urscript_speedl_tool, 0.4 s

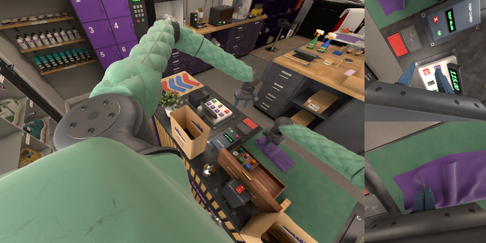R 559 793 453, 1 100 -2, 48 -2 -88, 3. L 380 624 645, 0 100 0, -100 0 0, 51. Base. Head 55 50. Camera 1696, -1 77 64, 100 1 0

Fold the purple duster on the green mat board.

speedl(in_tool([0.005, 0.019, 0.000, 0.00, 0.01, 0.00]), a=5) # right
rq_move(255) # right
speedl(in_tool([0.000, 0.000, 0.000, 0.00, 0.00, 0.00]), a=5) # left
rq_move(137) # left
set_base([0.000, 0.000, 0.000])
set_head([0.00, 0.00])
